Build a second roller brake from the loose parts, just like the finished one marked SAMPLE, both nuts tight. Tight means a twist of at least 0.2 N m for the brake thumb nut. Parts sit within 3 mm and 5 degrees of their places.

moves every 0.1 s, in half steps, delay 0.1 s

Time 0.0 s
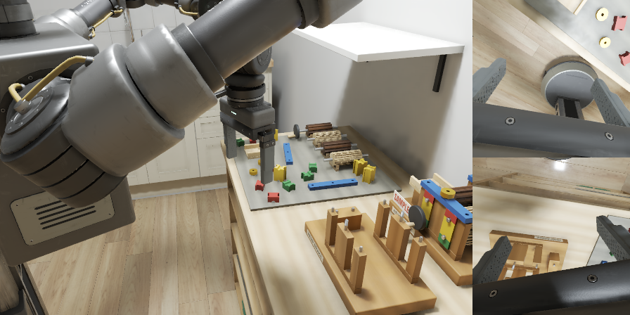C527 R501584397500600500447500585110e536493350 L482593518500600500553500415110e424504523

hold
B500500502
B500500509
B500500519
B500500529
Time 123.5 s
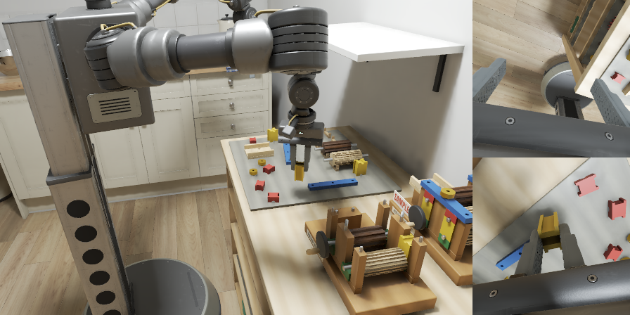C527 R537619455500600501404500527023e523527401 L505593608500600500531500405110e450504628

R504444379498480499500e436466401
R509446379500480500500
R512446377499480502500e431480414
R516450374499480502500e435480429
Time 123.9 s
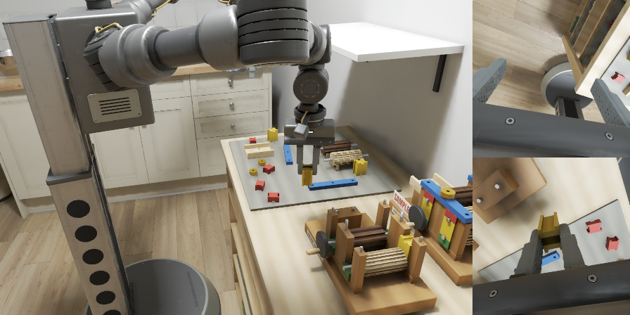C527 R537608431500600500401500513023e510520380 L505593609500600500531500405110e450504628

R520456376498480499500e437488437
R524466376498480499500
R528474373498480499500
R533484371497480501500e466504470
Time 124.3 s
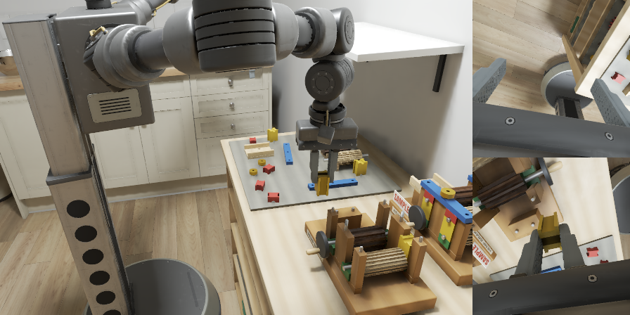C527 R541600407500600501400500499023e497518367 L505593609500600500531500405110e450504628

R536494375498480499500e476496481
R533506394496482498500
R526520417496486498500
R515532452
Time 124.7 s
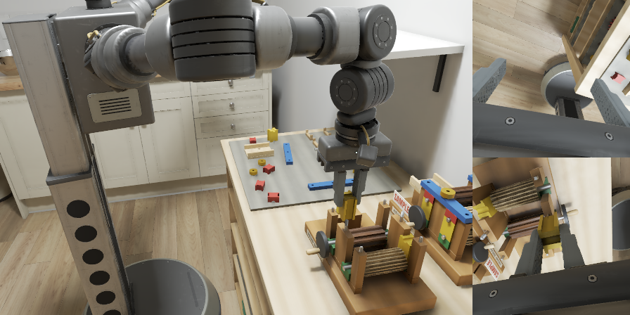C527 R547598383499600501401500485023e492519362 L505593609500600500531500405110e450504628

R508540479
R502532496
R502518501
hold
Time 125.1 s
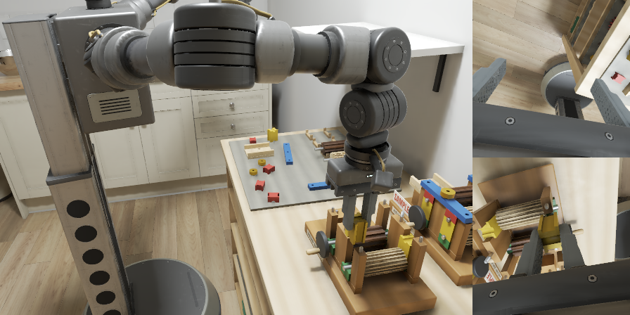C527 R549605377500600500402500482023e492522361 L505593609500600500531500405110e450504628

hold
R500500500
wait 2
R500500500
R500502500
R500504500
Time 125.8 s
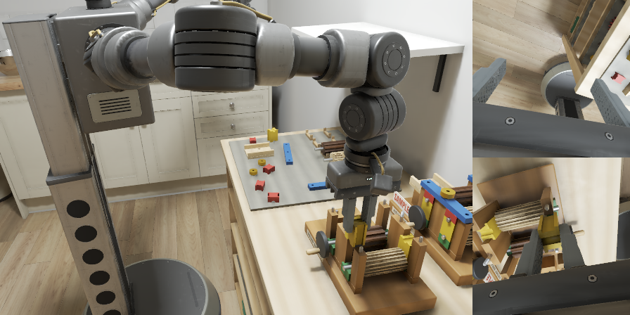C527 R549606377500600500402500482023e492523361 L505593609500600500531500405110e450504628

R500506500
R500508500
R500508500
R500506500
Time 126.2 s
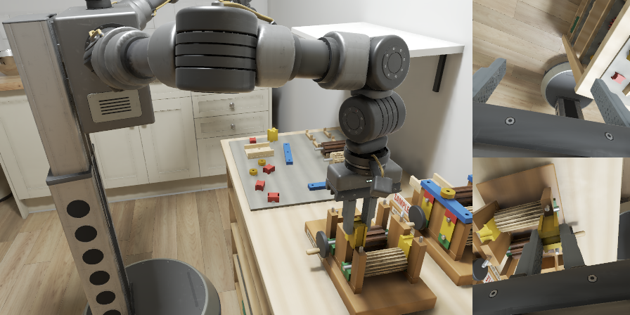C527 R549608377500600500402500482023e493523362 L505593609500600500531500405110e450504628

R500506500
hold
hold
hold
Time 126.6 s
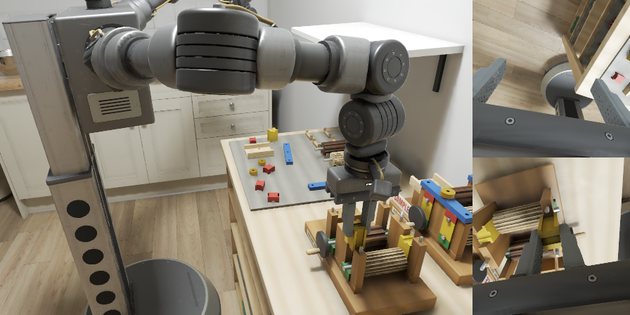C527 R549609377500600500402500482023e493523362 L505593609500600500531500405110e450504628

R500514500
R500530500
R500544500
R500546500e508528502
